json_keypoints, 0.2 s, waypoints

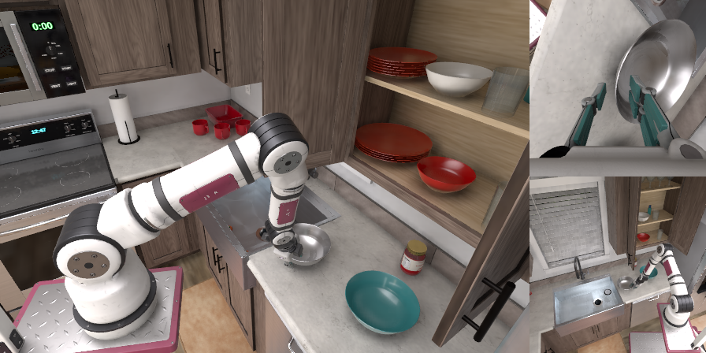R 368 -459 72, 35 -27 -90, 72 -54 44, 38. Camera -382 -264 912, 83 -11 -55, -14 -99 -1
{"arm": {"points": [326.0, -426.9, 179.5, 347.3, -443.3, 59.0, 388.8, -474.6, 84.5]}}

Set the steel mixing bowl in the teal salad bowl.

{"arm": {"points": [325.9, -426.6, 180.1, 360.8, -453.3, 68.0, 375.1, -464.2, 76.8]}}
